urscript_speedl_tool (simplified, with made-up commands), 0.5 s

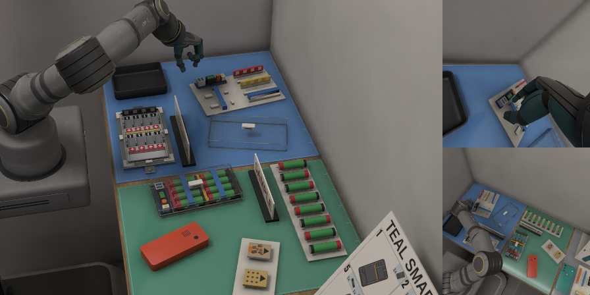R -71 953 1402, 0 100 0, 79 0 61, 13, tips 13 21 105, 12 57 106, 5 37 62. Base. Camera 1043, 1 66 75, 100 -1 0

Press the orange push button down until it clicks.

speedl(in_tool([0.000, 0.075, 0.021, 0.01, 0.00, -1.17]), a=5)
rq_move(213)
set_thumb([0.000, 0.000, 0.000])
set_index([0.000, 0.000, 0.000])
set_middle([0.000, 0.000, 0.000])
set_base([0.000, 0.000, 0.000])
